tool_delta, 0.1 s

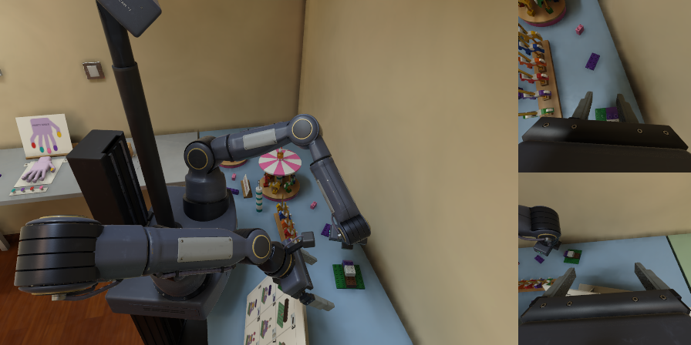R 131 649 432, 70 71 12, 17 0 -99, 110. L 284 851 736, 12 81 57, 98 -1 -20, 44. Base. Camera 987, -1 61 79, 100 1 0

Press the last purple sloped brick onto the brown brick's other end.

R500500500500500500500 L543475475492501513512 B500500500
